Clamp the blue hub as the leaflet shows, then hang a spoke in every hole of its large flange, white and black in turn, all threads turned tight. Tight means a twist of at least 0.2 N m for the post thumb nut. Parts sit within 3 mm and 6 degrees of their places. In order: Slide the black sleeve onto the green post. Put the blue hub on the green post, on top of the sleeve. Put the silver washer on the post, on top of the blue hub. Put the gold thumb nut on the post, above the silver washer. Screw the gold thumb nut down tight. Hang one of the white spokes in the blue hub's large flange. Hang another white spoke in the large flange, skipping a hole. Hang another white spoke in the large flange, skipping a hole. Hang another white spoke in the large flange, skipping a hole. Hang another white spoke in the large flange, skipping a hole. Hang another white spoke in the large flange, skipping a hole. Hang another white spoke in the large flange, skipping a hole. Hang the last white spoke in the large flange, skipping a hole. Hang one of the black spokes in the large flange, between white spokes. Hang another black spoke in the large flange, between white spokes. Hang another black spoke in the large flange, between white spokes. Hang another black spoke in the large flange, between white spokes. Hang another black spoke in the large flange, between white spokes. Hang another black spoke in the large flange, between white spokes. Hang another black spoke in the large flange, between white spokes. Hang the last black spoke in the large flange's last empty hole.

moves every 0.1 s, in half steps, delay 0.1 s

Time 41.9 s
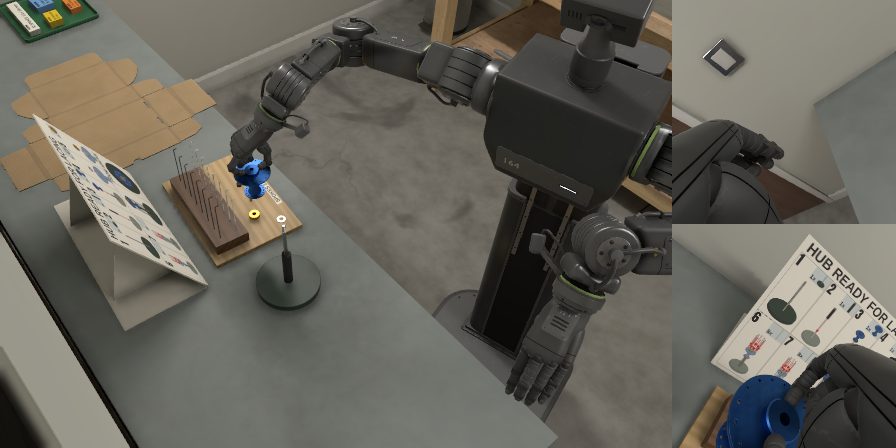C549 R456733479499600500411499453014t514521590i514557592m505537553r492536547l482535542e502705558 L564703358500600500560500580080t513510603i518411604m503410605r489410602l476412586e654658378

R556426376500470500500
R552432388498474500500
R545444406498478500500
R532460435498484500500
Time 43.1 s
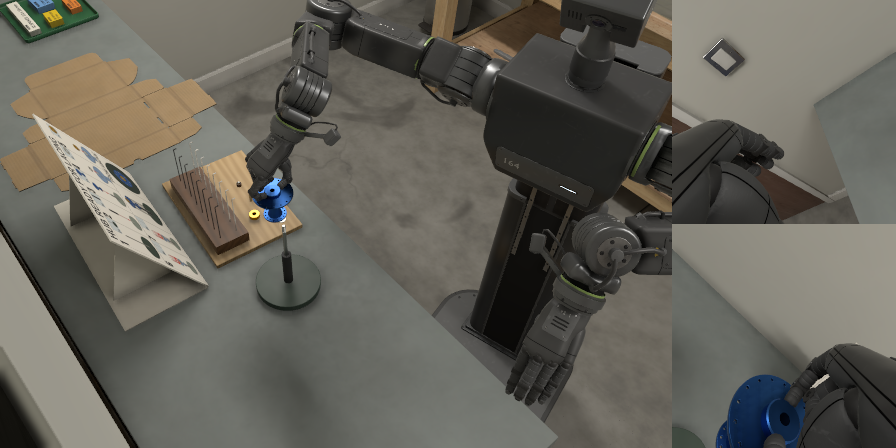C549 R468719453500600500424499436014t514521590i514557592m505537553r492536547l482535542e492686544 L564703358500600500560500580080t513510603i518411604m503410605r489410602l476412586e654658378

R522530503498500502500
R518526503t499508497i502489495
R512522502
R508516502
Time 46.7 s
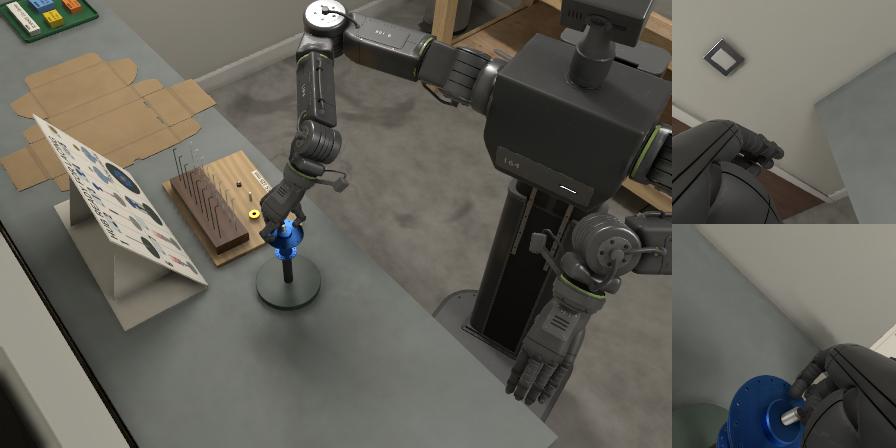C549 R471747453499600498424498436027t513512590i513567592m505537561r492534554l482532549e492690544 L564702358500600500560500580080t513510603i518411604m503410605r489410602l476412586e654658378

Rt501511498i502490497m500500497r500500498
Rt500499501i499502501m500500501r500500501l500500501
Rt500495501i499505502
R504486502t500493501
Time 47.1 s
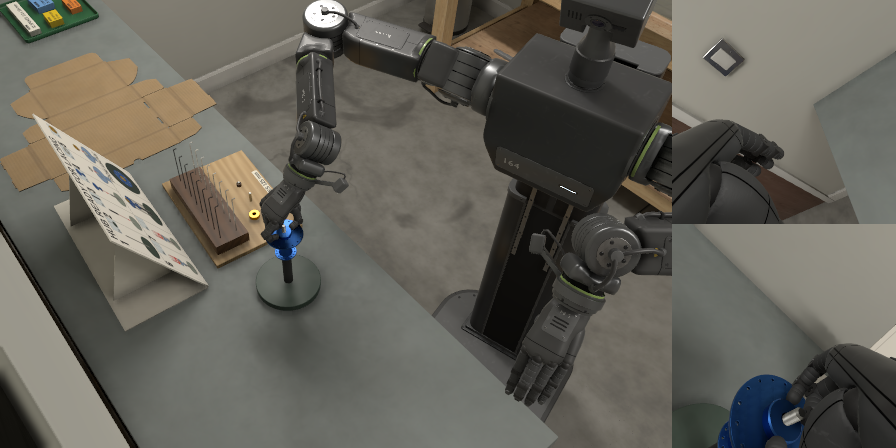C549 R471747453499600499424498436019t513518590i514562591m505537561r492534554l482533549e492690544 L563703358500600500560500580080t513510603i518411604m503410605r489410602l476412586e654658378

R504464502
R502440508500502500500m500500501
R499424520500506500500
R496442548502514500500t500503500i500499500m500500499
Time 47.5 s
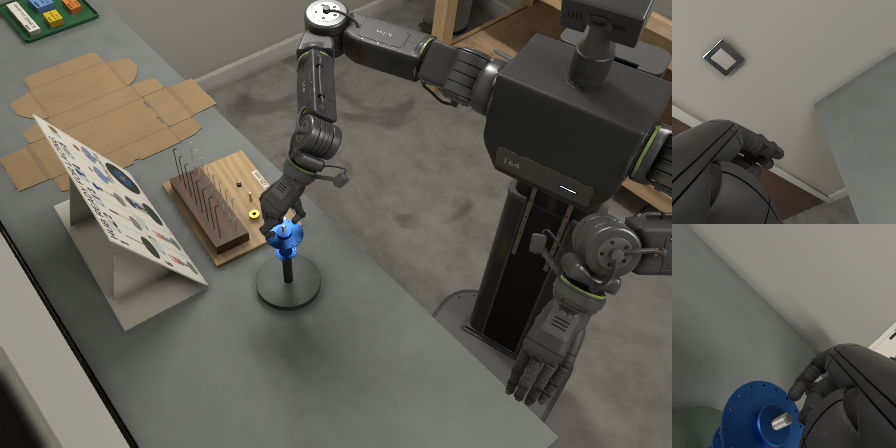C549 R471741454499600498423498436026t513512590i513566592m505537563r492534555l482533550e493691546 L564703358500600500560500580080t513510603i518411604m503410605r489410602l476412586e654658378

R491484586502526500500t500506499i501493498m500500498l501500499
R488536612502536500500t500501500i500498500m500500499l501500500
R486578618500538498500t500503499i500496499
R488604612502536498500t501512497i502489496m500500498r500500498l500501499
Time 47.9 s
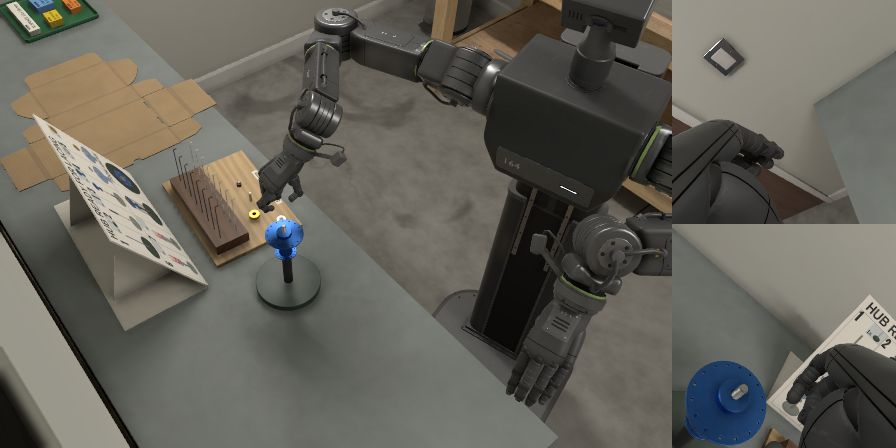C549 R469740467499600499415498448021t513516590i514562591m505537562r492534555l482533550e502706557 L564703358500600500560500580080t513510603i518411604m503410605r489410602l476412586e654658378

R488618604502534500500t500500501i500499500m500500501r500500501l499500500
R491622600502532500500t500497501i499504502m500500501r500500501
R491624600502532500500l500500501
R493614592502528500500
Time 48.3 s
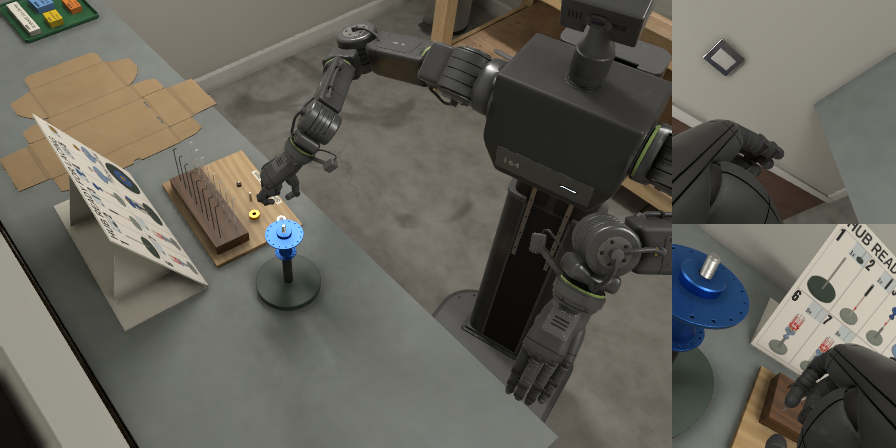C549 R467759485500600499406499466018t513518590i514560591m505537562r492534556l482533550e516719566 L564703358500600500560500580080t513510603i518411604m503410605r489410602l476412586e654658378

R495594576502524500500e553530524
R498566554502516500500
hold
R502514512
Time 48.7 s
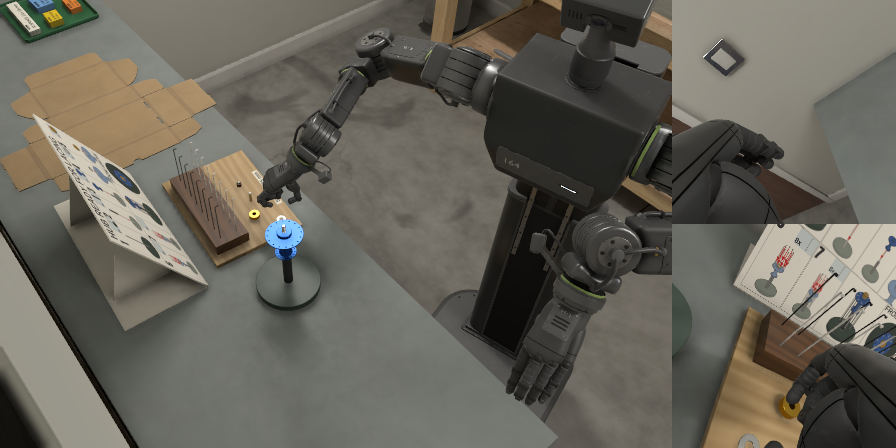C549 R466773496500600499403500477021t513516590i514562592m505537562r492534556l482533550e523723569 L564702358500600500560500580080t513510603i518411604m503410605r489410602l476412586e654658378

hold
hold
hold
R502514500
